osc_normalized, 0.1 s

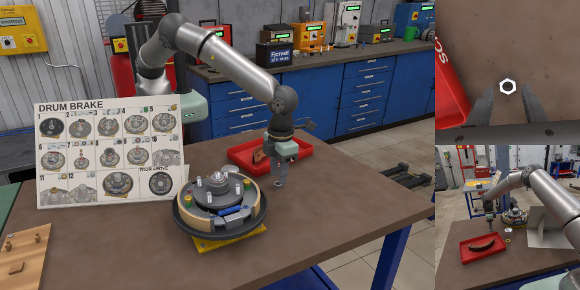R 653 226 40, -1 0 -100, 100 -6 -1, 38. Camera 1232 -169 487, -84 31 -44, 37 93 -6

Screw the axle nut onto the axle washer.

[-0.002, 0.000, -0.035, 0.007, -0.007, 0.008, 0.31]
